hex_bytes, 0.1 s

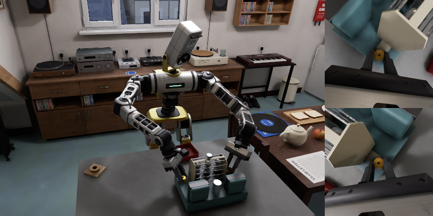R 102 781 808, 44 87 -24, -47 0 -88, 23. L 330 782 868, -37 87 -34, -67 0 75, 24. Base. Camera 856, 1 47 88, 100 -1 0

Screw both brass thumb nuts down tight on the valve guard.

7FE7F37FF76C8008FDFFD8007FF80177481D911FF5800800800
